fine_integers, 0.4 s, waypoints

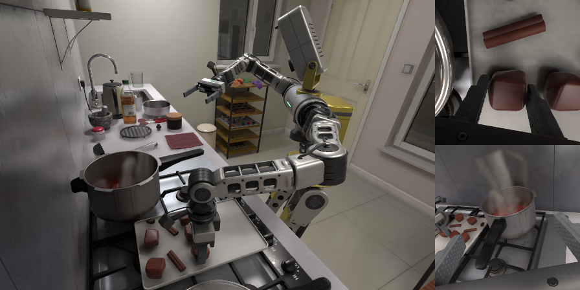R 501 77 331, 53 80 -27, 84 -55 1, 110. L 405 577 64, 0 0 -100, 29 -96 0, 45. Base. Camera 354 988 582, 5 -89 -45, -99 -8 6
50094,7662,33101,-18759,-10182,-14210,11000,40545,57665,6428,31059,4679,46,4489,0,0,0

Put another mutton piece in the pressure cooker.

50097,7666,33102,-18758,-10175,-14207,11000,40964,57501,9622,31117,4685,207,4346,-2,-3,-3
